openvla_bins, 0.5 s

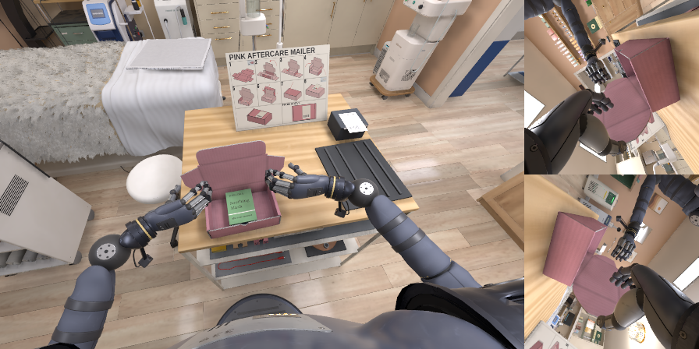R 54 -5 614, -58 -55 59, -81 44 -39, 70, tips 15 4 124, 21 90 125, 4 89 125, -12 90 122, -28 92 108. L -193 43 580, 11 -70 71, -99 -5 11, 70, tips 15 -4 124, 21 -89 126, 4 -90 125, -13 -90 121, -28 -92 108. Base. Head -8 54. Camera 1523, 0 -59 -81

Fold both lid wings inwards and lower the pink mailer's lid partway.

125 119 135 128 129 129 187 128 128 128 128 128 128 128 128 128 128 128 128 128 128 128 125 119 135 128 129 129 187 128 128 128 128 128 128 128 128 128 128 128 128 128 128 128 128 128 128 128 128
